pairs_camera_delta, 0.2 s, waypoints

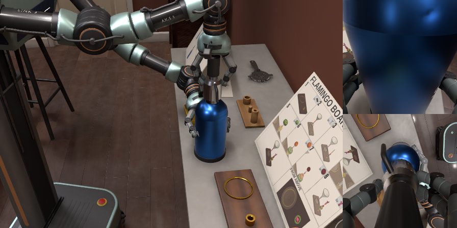R 119 -97 1038, 4 81 58, -96 -13 25, 45, tips 0 -32 146, 12 30 146, -12 30 146. L 124 49 1149, 28 75 -60, -96 19 -21, 92, tips 0 56 146, 12 -53 147, -12 -53 147. Base. Camera 815, -3 -81 -59

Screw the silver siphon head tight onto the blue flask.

R: position x=-1 y=+1 z=+2 rotation rx=+0.0 ry=+0.0 rz=+0.1 grip=-14 thumb thumb_x=+0 thumb_y=+26 thumb_z=-9 index index_x=+0 index_y=-21 index_z=-6 middle middle_x=+0 middle_y=-19 middle_z=-5 | L: position x=+0 y=+0 z=+0 rotation rx=-0.1 ry=-0.1 rz=-0.1 grip=-14 thumb thumb_x=+0 thumb_y=-30 thumb_z=-2 index index_x=+0 index_y=+23 index_z=-1 middle middle_x=+0 middle_y=+22 middle_z=-1 | base forward=+0 left=+0 turn_left=+0.0
